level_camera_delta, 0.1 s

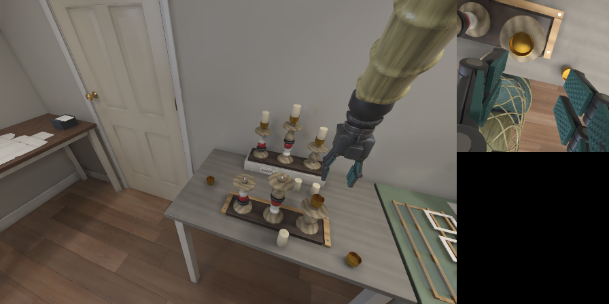R 332 381 419, 1 100 0, 92 -1 -39, 59. Base. Camera 695, 0 58 82, 100 0 0

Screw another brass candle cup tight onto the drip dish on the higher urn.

R522515476500510500503 B500500500
